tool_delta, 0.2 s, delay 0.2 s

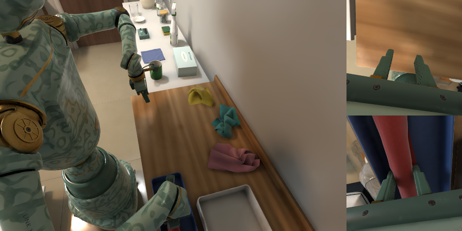R -14 737 161, 0 100 0, 97 0 24, 33. L -135 664 680, 18 98 5, 19 1 -98, 41. Base. Camera 767, -1 77 64, 100 1 0

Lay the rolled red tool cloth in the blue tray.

R500500503500500500497 L500500500 B500500500
